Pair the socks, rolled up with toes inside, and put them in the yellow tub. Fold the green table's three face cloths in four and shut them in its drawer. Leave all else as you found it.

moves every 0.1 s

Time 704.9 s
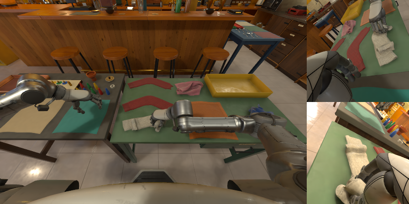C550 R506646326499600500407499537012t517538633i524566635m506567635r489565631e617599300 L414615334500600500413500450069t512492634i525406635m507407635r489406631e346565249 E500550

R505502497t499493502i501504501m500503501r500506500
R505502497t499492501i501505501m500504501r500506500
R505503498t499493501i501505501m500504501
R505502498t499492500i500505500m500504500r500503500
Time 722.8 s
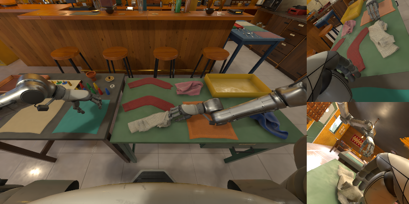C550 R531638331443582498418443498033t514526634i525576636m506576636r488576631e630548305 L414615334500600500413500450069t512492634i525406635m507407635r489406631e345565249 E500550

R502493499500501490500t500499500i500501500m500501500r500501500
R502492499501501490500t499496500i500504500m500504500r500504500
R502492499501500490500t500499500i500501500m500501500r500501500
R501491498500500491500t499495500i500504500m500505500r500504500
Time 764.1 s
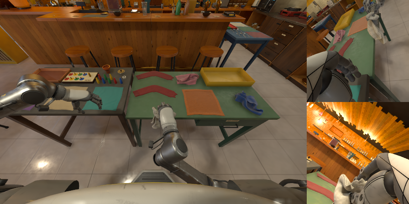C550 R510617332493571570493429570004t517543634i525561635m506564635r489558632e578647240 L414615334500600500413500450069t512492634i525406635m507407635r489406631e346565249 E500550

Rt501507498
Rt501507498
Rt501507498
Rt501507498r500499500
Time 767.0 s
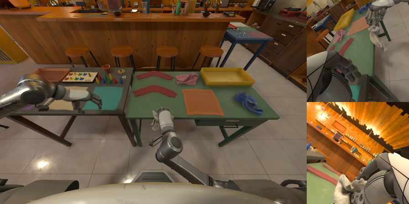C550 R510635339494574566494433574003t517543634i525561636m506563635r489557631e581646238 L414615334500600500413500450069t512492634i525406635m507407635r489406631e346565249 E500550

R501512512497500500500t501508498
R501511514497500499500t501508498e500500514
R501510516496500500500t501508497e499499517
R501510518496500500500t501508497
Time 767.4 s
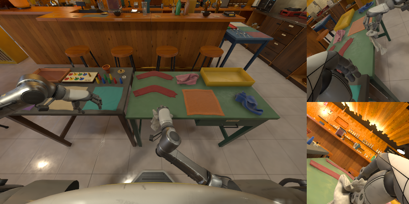C550 R510640345494578562493437578003t517543634i525561636m506563635r489557631e581646243 L414615334500600500413500450069t512492634i525406635m507407635r489406631e346565249 E500550

R501508519497500500500t501508497
R501508520497500499500
R501507520496500500500t501508498
R501506520496500500500t501508498
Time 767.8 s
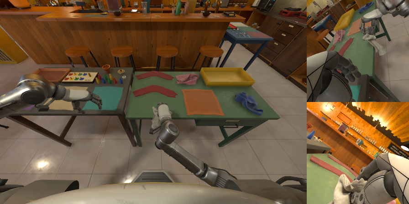C550 R510644354495581558493442581003t517543634i525561636m506563635r489557631e579645250 L414615333500600500413500450069t512492634i525406635m507407635r489406631e346565249 E500550

R501505519496500500500t501508498e498497521
R501505519496500500500t501508497
R501505519496500499500t501508497
R501504520496500499500t501508497
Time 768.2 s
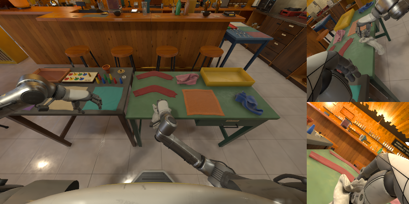C550 R510647362496584553492447584003t517543634i525561636m506563635r489557631e578644258 L414615333500600500413500450069t512492634i525406635m507407635r489406631e346565248 E500550

R501504520495500500500
R501503520495500500500t501508498
R501503520496500500500t501508498
R501502520496500500500e497494522
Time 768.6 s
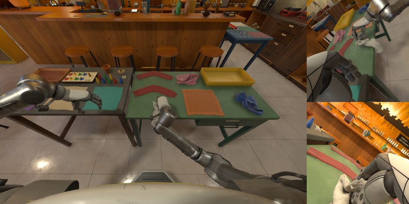C551 R510649370496588548492452588003t517543635i525561636m506563635r489557631e576642266 L414615333500600500413500450069t512492634i525406635m507407635r489406631e346565248 E500550

R500502519496500500500t501508497e497493522
R501501517496500500500t501508497e497493520
R501500513497500500500t501508497
R501499510498500500500
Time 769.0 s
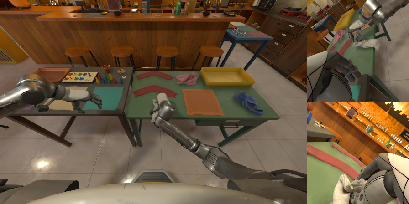C551 R510650377496590543492457590003t517543634i525561636m506563635r489557631e575640273 L414615333500600500413500450069t512492634i525406635m507407635r489406631e346565248 E500550

R501499506t501508498
Rt501508498
Rt501508498
R501499499t501508497
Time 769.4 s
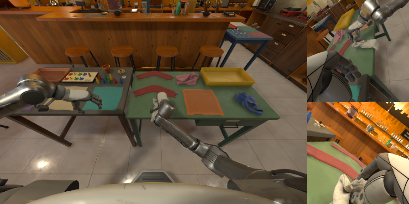C551 R510649378496591542492457590003t517543635i525561636m506563635r489557631e575639275 L414615333500600500413500450069t512492634i525406635m507407635r489406631e346565248 E500550

Rt501508497
Rt501508497
hold
Rt501508498
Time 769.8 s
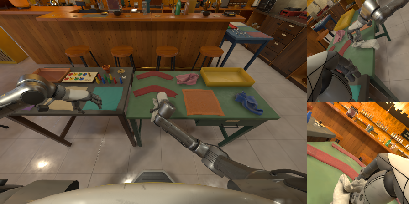C551 R510649378496590542492457590003t517543634i525561636m506563635r489557631e575639275 L414615333500600500413500450069t512492634i525406635m507407635r489406631e346565248 E500550

Rt501508498
Rt501508498
Rt501508497
R501502499498500499500t501508497
R500505498496500499500t501508497
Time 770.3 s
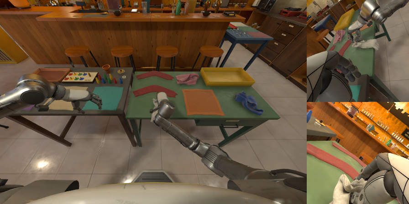C551 R510650378497591541492459591003t517543634i525561636m506563635r489557631e575639275 L414615333500600500413500450069t512492634i525406635m507407635r489406631e346565248 E500550

R500509497493500499500t501508497
R500512497490500499500t501508498
R500511497490500499500t501506498
R500506498491500500500t500502499i500498499m500498500r500502500
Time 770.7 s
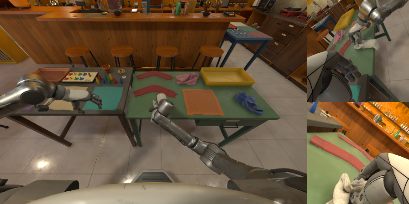C551 R510655377498596529491471595003t517542634i525561636m506563635r489557631e573639277 L414615333500600500413500450069t512492634i525406635m507407635r489406631e346565248 E500550

R501502498494500500500t499497500i500501500m500500501r500506500
Ri501500500m500499500r500504500
R501499498499500500500t499495500i500504500m500502500r500506500
R501499498499500500500t500498500i500501500m500500499r500501500
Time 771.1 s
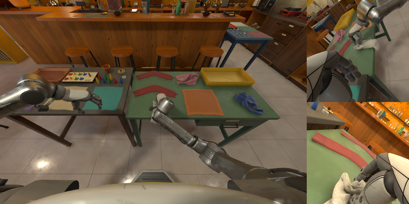C551 R510656376498597525491475596009t516538635i525563635m506563635r488563631e573638279 L414615333500600500413500450069t512492634i525406635m507407635r489406631e346565248 E500550

Rt499496500i500503500m500503500r500504500
R501499499499500500500t500499500i499500500m500501500r500501500
Rt499497500i500503500m500504500r500504500
R501498499499500500500t500501500i500501500m501500500r500501500
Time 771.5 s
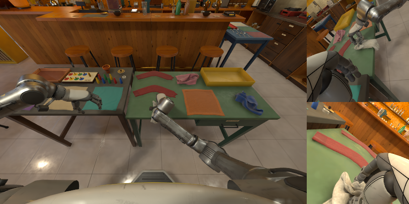C551 R510656376498597523491477597014t516535635i525565635m506566635r488566631e572638279 L414615333500600500413500450069t512492634i525406635m507407635r489406631e346565248 E500550

Rt500497500i500504500m500503500r500504500
R500498499499500500500t500500499i500501500m500499500r500500501
Rt499496500i500503500m500503500r500503500
Rt500499500i501500500m500501500r501500500
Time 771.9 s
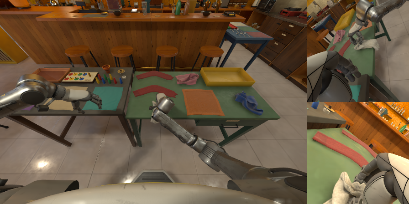C551 R510655376498598522491478597018t516533634i525568635m507568635r488568631e572638280 L414615333500600500413500450069t512492634i525406635m507407635r489406631e346565248 E500550

R501499499499500500500t499496500i500503500m500504500r500504500
R501499498t500499500i500501500m500501500r500501500
R501498498t499497500i500504500m500503500r500504500
R501498498499500500500t500499500i500501500m500501500r500501500
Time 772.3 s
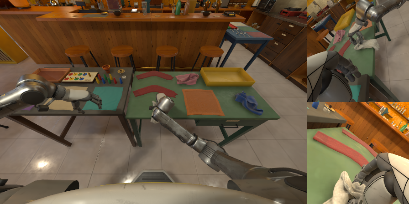C551 R510655376498598521491479597024t515531634i525571635m507571635r489572631e572637280 L414615333500600500413500450069t512492634i525406635m507407635r489406631e346565248 E500550

R501495498t499496500i500504500m500504500r500504500
R500489497498500500500t500499500i499500500m500501500r499500500
R498481496497501500500t499497500i500503500m500503500r500503500e497495511
R497474495497501499500t500499500i500501500m499500500r501500500
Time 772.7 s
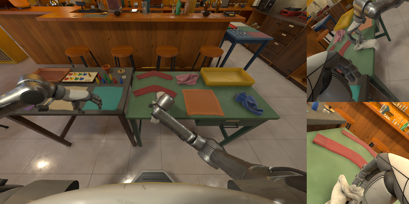C551 R509650375498598518492482598029t515528634i525573635m507573635r488574631e571637282 L414615333500600500413500450069t512492634i525406635m507407635r489406631e346565248 E500550

R497471493497501499500t499497500i500504500m500504500r500504500e498491517
R496471492497501500500t500499500i500501500m500501500r499500500e503488521
R497479491497501500500t499497500i500503500m500503500r500503500e503489517
R497488489496500500500t499494500i500505500m500505500r500506500e498494510
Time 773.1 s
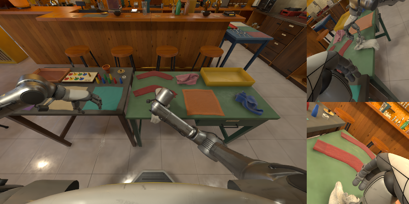C551 R507640371499599514493486599034t514526634i525576636m506576635r489576631e572633289 L414615333500600500413500450069t512492634i525406635m507407635r489406631e346565248 E500550

R496495485495500500500t499491500i500509500m500509500r500509500e494499502
R494499479494501499500t498490500i500510500m500511500r500511500e496500502
R493502474494501499500t498489500i500511500m500511500r500511500e503497503
R494504471494500499500t498490500i500510500m500510500r500510500e502500500
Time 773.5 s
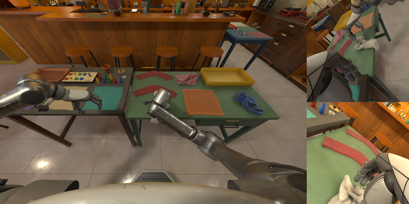C551 R505640362500600506494494600060t512513634i525589636m506589635r488590632e571632289 L414615333500600500413500450069t512492634i525406635m507407635r489406631e346565248 E500550

R495505471494500500500m500506500e497504495
R495506472493501500500e493506492
R495506478493501500500e494503496
R496506484494500500500e498500501
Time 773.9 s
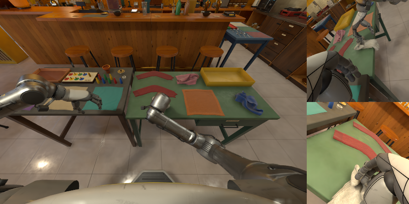C550 R502643352500600497494503600069t512508634i525594636m506593635r488594631e570634287 L414615333500600500413500450069t512492634i525406635m507407635r489406631e346564248 E500550

R499510491496500499500e502500501
R501514497
R501517499499500500500
R501518499
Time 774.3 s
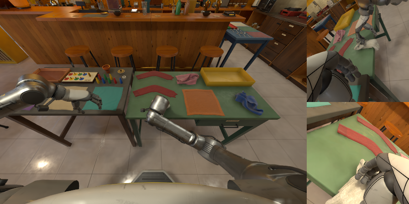C551 R502649350501600494494506600069t512508634i525594636m506593635r488594631e571635286 L414615333500600500413500450069t512492634i525406635m507407635r489406631e346565248 E500550

R501516499
R501513499
R501507499
R501503499
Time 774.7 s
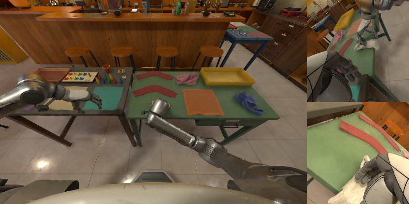C551 R502654350501600494494506600069t512508634i525594636m506593635r488594631e572636283 L414615333500600500413500450069t512492634i525406635m507407635r489406631e346564248 E500550

hold
hold
R503503499
R504507498
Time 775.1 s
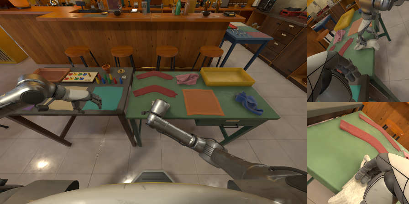C551 R503655350501600494494506600069t512508634i525594636m506593635r488594631e572636283 L414615333500600500413500450069t512492634i525406635m507407635r489406631e346564248 E500550

R505509498
R504508498
R503505498
hold
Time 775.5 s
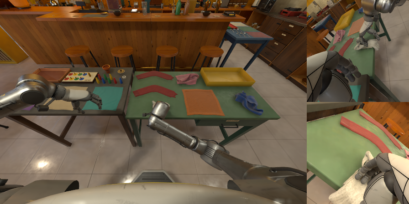C551 R504658350501600494494506600069t512508634i525594636m506593635r488594631e574637281 L414615333500600500413500450069t512492634i525406635m507407635r489406631e346565248 E500550

R501499499
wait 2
R501500499
hold
R501501499
R501501499
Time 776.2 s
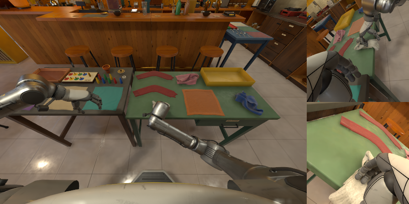C551 R504659350501600494494506600069t512508634i525594636m506593635r488594631e574637281 L414615333500600500413500450069t512492634i525406635m507407635r489406631e346565248 E500550

R501501499
R501501499
R501501499
R501501499
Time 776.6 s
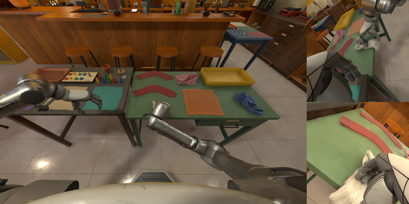C551 R504659350501600494494506600069t512508634i525594636m506593635r488594631e574637280 L414615333500600500413500450069t512492634i525406635m507407635r489406631e346565248 E500550

R501501499
R501501498
R501501495
R500501492
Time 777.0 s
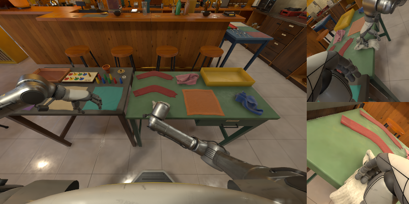C551 R504660349501600495494505600070t512508634i525594636m506594635r488594631e574637280 L414615333500600500413500450069t512492634i525406635m507407635r489406631e346565248 E500550

R500501490
R501501490i500499500
R501501490
R501501489
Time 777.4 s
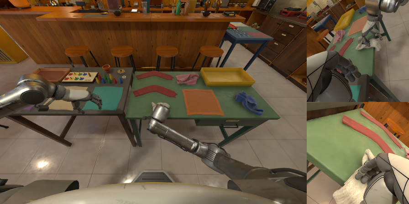C550 R504660346501600495494505600070t512508634i525594635m506594635r488594631e574638277 L414615333500600500413500450069t512492634i525406635m507407635r489406631e346565248 E500550

R501500489m500499500
R501500489
R501501490
R501501490
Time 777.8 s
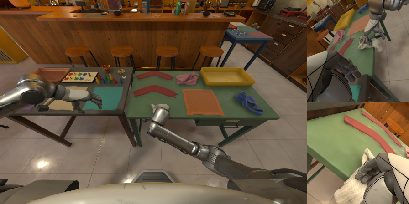C550 R504660342501600495494505600070t512508634i525594635m506594635r488594631e575639275 L414615333500600500413500450069t512492634i525406635m507407635r489406631e346565248 E500550

R501501490i500499500
R500501490m500498501
R500501493
R501500496
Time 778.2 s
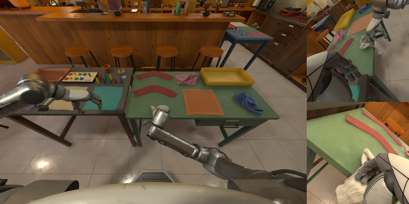C550 R504660339501600495494505600068t512508634i525593635m506592636r488594631e575640273 L414615333500600500413500450069t512492634i525406635m507407635r489406631e346565248 E500550

hold
Rm500501500
Ri500501500
Rm501501499
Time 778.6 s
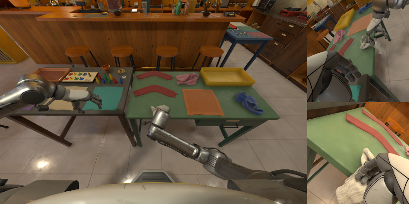C550 R504660339501600494494506600068t512508634i525593635m506593636r488594631e575640272 L414615333500600500413500450069t512492634i525406635m507407635r489406631e346565248 E500550

hold
hold
Rm500501500
hold
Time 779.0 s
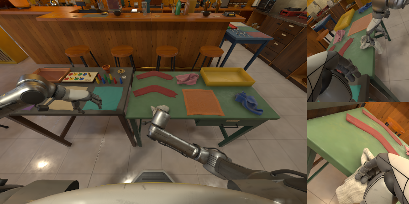C550 R504660339501600494494506600069t512508634i525593635m507593635r488594631e575640272 L414615333500600500413500450069t512492634i525406635m507407635r489406631e346565248 E500550

hold
hold
hold
hold
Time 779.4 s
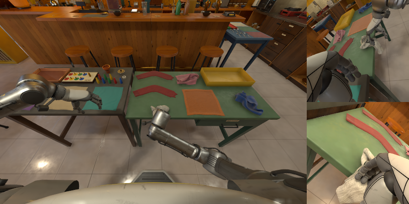C550 R504660339501600494494506600069t512508634i525593635m507593635r488594631e575640272 L414615333500600500413500450069t512492634i525406635m507407635r489406631e346565248 E500550

hold
R501500498502500501500t500499499i500501500m499502500r500501500
R501500496505500501500t500498499i500503500m499503500r500502500
R502501494508499501500t500497500r500503500
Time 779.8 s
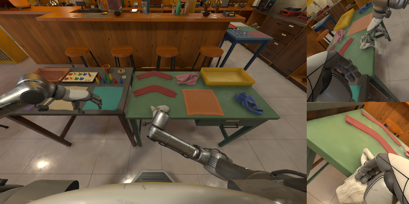C551 R504660338500600497494503600071t512507634i525594636m506595635r488595631e576641271 L414615333500600500413500450069t512492634i525406635m507407635r489406631e346565248 E500550

R503503493510498501500t500499500i500501500r500501500
R503504493512498501500t499496500i500504500m500504500r500504500
R503505493513499502500t500499500i500502500m500502500r500501500
R502506493515499502500t499496500i500504500m500504500r500504500
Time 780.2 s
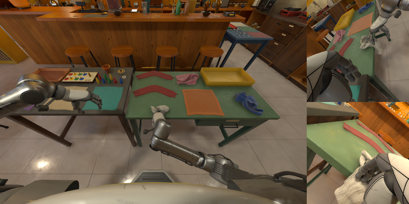C550 R504662337499599514492486599078t511504634i525598636m506598635r488599632e581642264 L414615333500600500413500450069t512492634i525406635m507407635r489406631e346565248 E500550

R502508493515499501500t500499500i500501500m500501500r500501500e515501482
R501508494515500501500t499496500i500504500m500504500r500505500e513500484
R501508496515500502500t500499500i500501500m500501500r500502500
R501509496515500502500t499496500i500504500m500505500r500504500
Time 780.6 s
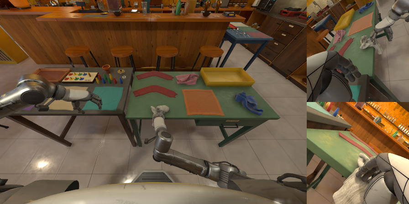C550 R504665335497594535492465593084t510501634i525601636m506601635r488602632e587642257 L414615333500600500413500450069t512492634i525406635m507407635r489406631e346565249 E500550

R501510496515500502500t500498500i500502500m500502500r500501500
R501510497515500502500t499495500i500505500m500505500r500504500
R501510498515500502500t500498500i500502500m500501500r500502500
R501510498515500501500t499496500i500504500m500504500r500505500e505499496
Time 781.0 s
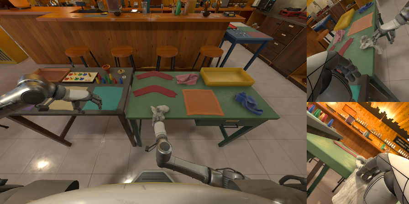C550 R504669335495584554493446584093t510496634i525606636m506605635r488606632e589643251 L414615334500600500413500450069t512492634i525406635m507407635r489406631e346565249 E500550

R501509500516500501500t499494499i500506499m500506500r500506500
R501508502516500502500
R500508503516499502500
R500508504516499502500t500499500
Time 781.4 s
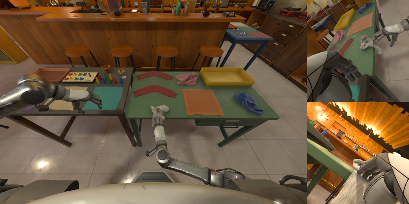C550 R504672337494569572494428569104t509491633i525612635m506611635r488612632e590642251 L414615334500600500413500450069t512492634i525406635m507407635r489406631e346565249 E500550

R501508504516500502500
R501507505516500502500
R500507505516500501500
R500507505516500501500
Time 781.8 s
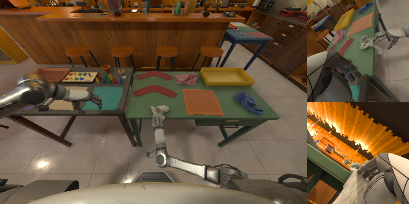C550 R504674339492551586496414550104t509490633i525612635m506611635r488612632e587642256 L414615334500600500413500450069t512492634i525406635m507407635r489406631e346565249 E500550

R500506505516500502500
R501504506514500502500
R500504505512500501500
R500503503509500500500
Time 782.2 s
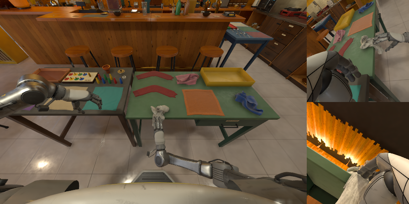C550 R504676342491531595498405531104t509490633i525612635m506611635r488612632e580643261 L414615333500600500413500450069t512492634i525406635m507407635r489406631e346565248 E500550

R500502502506500500500
hold
hold
R501499499500500500500
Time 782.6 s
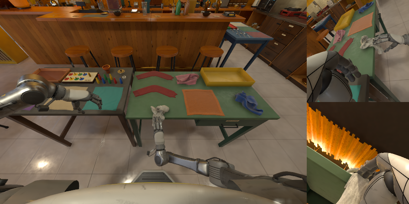C550 R504676343491526596498403526104t509490633i525612635m506611635r488612632e578643263 L414615333500600500413500450069t512492634i525406635m507407635r489406631e346565248 E500550

hold
hold
R501500501502500501500m500501500r501501500
R501500502504500501500
R500500504506500501500t500499500i500501500m500501500r500501500
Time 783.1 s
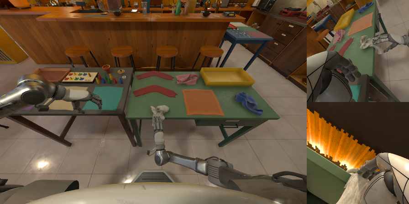C550 R504676344491522597499403522104t509490633i525612635m506612635r489613632e577643264 L414615333500600500413500450069t512492634i525406635m507407635r489406631e346565248 E500550

R500500505506500500500
R501500508506500500500
R501500510505500500500
R501500511504500501500
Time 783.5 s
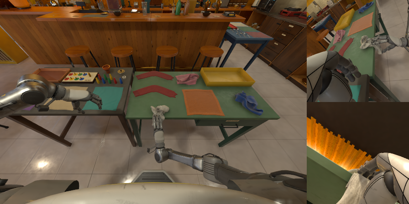C550 R504676347491514599499401514104t509490633i525613635m506612635r488613632e572643267 L414615333500600500413500450069t512492634i525406635m507407635r489406631e346565248 E500550

R500500510504500501500
R500499511504500500500
R501499510503500500500t500502501i500497501m500498500r500499500
R501498506t500504501i500495501r500495500
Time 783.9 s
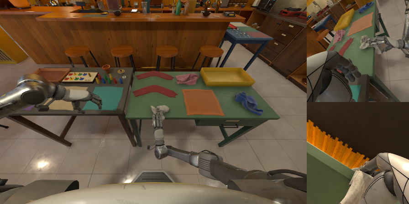C551 R504676352490509599499400509104t509491633i525611635m506611635r488612632e568642271 L414615333500600500413500450069t512492634i525406635m507407635r489406631e346565248 E500550

R501497502501501500500t500511503i499492502m500496501r500492500
R501496499t500517503i499489502m500494501r500493500
R501495499t500517503i499490502m500494501
R501496499t499512501i500493501m500496500r500498500
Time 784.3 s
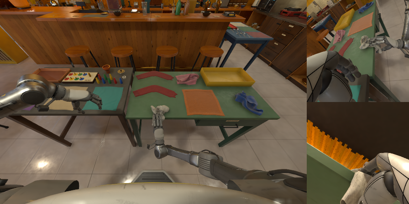C550 R504675352491509599499400509078t511508637i524600637m506605636r488605632e568642271 L414615333500600500413500450069t512492634i525406635m507407635r489406631e346565248 E500550

R501496499t498507500i500495500m500497500r500498500
R501496499t498504500
R501495500t498502499i500497500m500498500r500498500
R501496500t498502499i500498500m500498500r500498500
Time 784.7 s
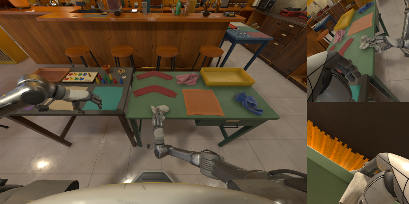C550 R504673352491509599499400509070t512513637i524596637m506602636r489603632e569642271 L414615333500600500413500450069t512492634i525406635m507407635r489406631e346565248 E500550

R501496499t498502499i500498500r500498500
R500495499t498502499i500497500m500498500r500497500
R501495499t498503499i500497499m500497499r500497500
R501496500t498503499i500497499m500497499r500497500
